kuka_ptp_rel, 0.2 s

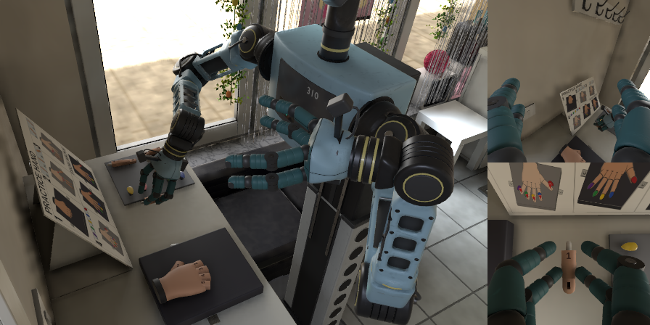R joints 27 55 -55 133 -155 85 -22, 423 -187 1000, 49 -3 -87, -6 -100 1, 29, tips 19 -22 131, 19 22 131, -19 16 131, -19 -16 131. L joints 39 33 28 129 -86 91 -86, 411 230 1452, 61 -79 -10, -78 -62 11, 112, tips 19 66 131, 19 -66 131, -19 -66 131, -19 66 131. Torso joints 841. Base. Camera 695 618 1804, -44 -63 -63, -85 53 6

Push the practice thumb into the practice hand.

R: PTP_REL {A1 2.85, A2 -3.84, A3 -3.67, A4 -1.06, A5 1.93, A6 -3.25, A7 -10.57}
R: GRIP(28.8)
